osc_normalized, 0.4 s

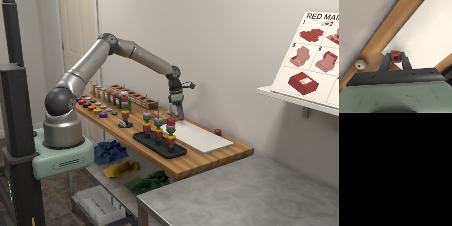R 683 74 935, 15 -14 -98, -69 -72 0, 30. Base. Camera -402 -1340 1532, 55 77 -31, 81 -58 0

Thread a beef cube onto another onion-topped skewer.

[-0.382, -0.100, 0.426, -0.013, -0.004, 0.302, 0.50, 0.000, 0.000, 0.000]
